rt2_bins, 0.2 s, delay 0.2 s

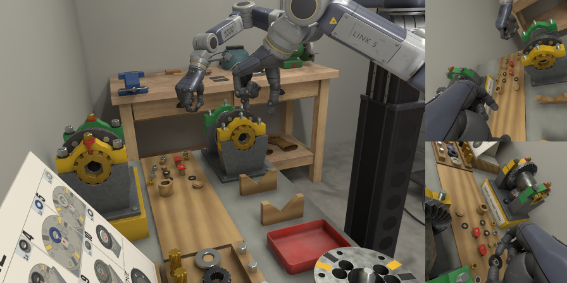R 490 -205 169, 1 1 -100, 75 67 1, 9, tips 18 29 107, 18 63 109, 6 44 64, -10 42 57, -22 41 52. L 438 200 291, 0 0 -100, -50 86 0, 28, tips 15 -17 124, 15 -76 125, 6 -44 74, -10 -40 66, -21 -39 60. Base. Camera 720 835 505, -25 -89 -39, -96 29 -5

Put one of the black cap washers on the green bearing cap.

0 117 128 131 128 128 157 255 128 128 128 128 128 128 128 128 128 128 128 128 128 128 128 128 128 128 128 128 128 182 128 128 128 128 128 128 128 128 128 128 128 128 128 128 128 128 128 128
